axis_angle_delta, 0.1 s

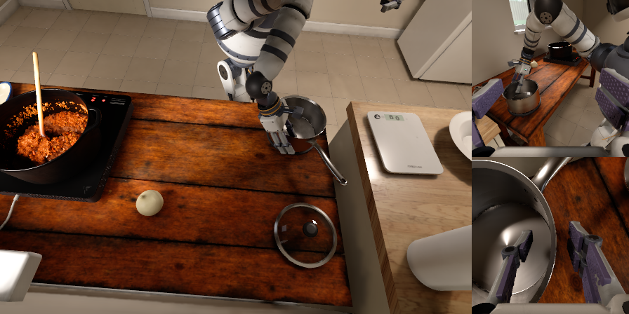R 441 -297 73, 48 28 -83, 42 -90 -6, 50. L 308 112 320, -20 -98 -7, -97 21 -7, 120. Camera 624 -725 696, -35 36 -87, 66 75 5

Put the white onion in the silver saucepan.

right position: -0.1 0.0 0.6
left position: 0.0 0.0 0.0
